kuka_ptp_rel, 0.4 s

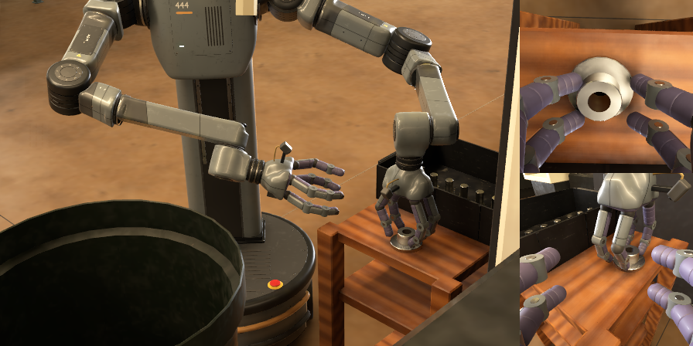R joints 73 17 -100 95 126 -4 35, 550 331 114, 9 96 -26, 100 -9 0, 91, tips 22 -55 176, 22 55 176, -22 54 176, -22 -54 176. L joints 34 64 -34 76 -111 88 -134, 607 495 29, 0 0 -100, -71 -71 0, 47, tips 22 32 176, 22 -34 176, -22 -33 176, -22 32 176. Torso joints 517. Camera 2280 238 1093, -88 -4 -47, -2 100 -5

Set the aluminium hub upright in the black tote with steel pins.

R: GRIP(90.2)
L: PTP_REL {A1 0.01, A2 -0.01, A3 -0.01, A4 -0.06, A5 0.00, A6 -0.03, A7 -0.05}
L: GRIP(25.2)
L: SET_thumb({thumb_x 0.0, thumb_y -6.8, thumb_z -1.3})
L: SET_index({index_x 0.0, index_y 8.7, index_z -2.5})
L: SET_middle({middle_x 0.0, middle_y 9.1, middle_z -2.9})
L: SET_ring({ring_x 0.0, ring_y -9.3, ring_z -2.4})
